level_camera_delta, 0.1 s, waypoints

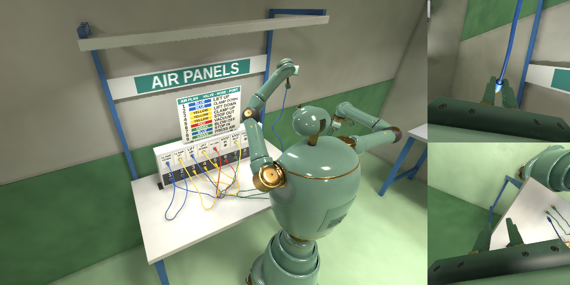R 758 802 1254, -19 98 7, -41 -1 -91, 31. L 424 357 1255, 39 31 86, -91 -1 42, 14. Base. Camera 1079, -2 55 83, 100 4 0

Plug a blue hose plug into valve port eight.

R500500500 L500500499500500500487 B500500500
